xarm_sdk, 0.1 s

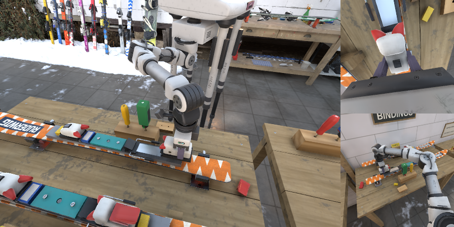R 743 304 142, 0 1 -100, -92 -39 0, 48. Base. Camera 1037 445 604, -61 -41 -67, -58 82 3
arm.set_servo_cartesian([743.4, 303.8, 141.8, -179.7, 0.3, -67.3])
arm.set_gripper_position(368)
base.move(0.0, 0.0, 0.0)

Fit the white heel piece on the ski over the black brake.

arm.set_servo_cartesian([743.4, 303.8, 129.7, -179.7, 0.2, -67.3])
arm.set_gripper_position(291)
base.move(0.1, -0.1, 0.0)
